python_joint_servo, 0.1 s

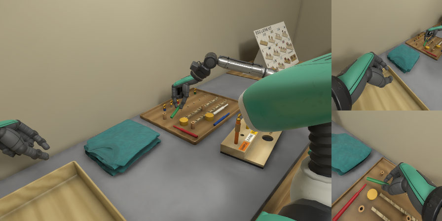R joints 121 51 -83 84 96 -63 25, 685 -177 75, -7 30 -95, 97 25 0, 0, tips 16 36 125, 16 57 126, 7 44 67, -10 42 59, -22 41 54. L joints 125 63 -71 64 121 -88 2, 615 343 191, -19 -54 -82, -94 35 -1, 11, tips 15 -28 125, 15 -65 125, 6 -44 74, -10 -40 66, -22 -39 60. Torso joints 73. Base. Camera 121 386 489, 66 -57 -48, -68 -73 -7
right.servo_j([2.111, 0.888, -1.451, 1.467, 1.678, -1.102, 0.443])
right.gripper.move(0.000)
right.move_thumb(0.016, 0.036, 0.125)
right.move_index(0.016, 0.057, 0.126)
right.move_middle(0.007, 0.044, 0.067)
right.move_ring(-0.010, 0.042, 0.059)
right.move_little(-0.022, 0.041, 0.054)
left.servo_j([2.177, 1.092, -1.234, 1.118, 2.112, -1.534, 0.035])
left.gripper.move(0.011)
left.move_thumb(0.015, -0.028, 0.125)
left.move_index(0.015, -0.065, 0.125)
left.move_middle(0.006, -0.044, 0.074)
left.move_ring(-0.010, -0.040, 0.066)
left.move_little(-0.022, -0.039, 0.060)
torso.move(0.073)
base.move(0.000, 0.000, 0.000)

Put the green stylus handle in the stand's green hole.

right.servo_j([2.176, 0.913, -1.475, 1.504, 1.698, -1.166, 0.316])
right.move_thumb(0.016, 0.042, 0.124)
right.move_index(0.017, 0.052, 0.125)
right.move_middle(0.007, 0.045, 0.067)
right.move_ring(-0.010, 0.042, 0.060)
right.move_little(-0.021, 0.041, 0.055)
left.servo_j([2.176, 1.092, -1.234, 1.119, 2.113, -1.533, 0.035])
left.move_index(0.015, -0.065, 0.126)
left.move_little(-0.021, -0.039, 0.060)
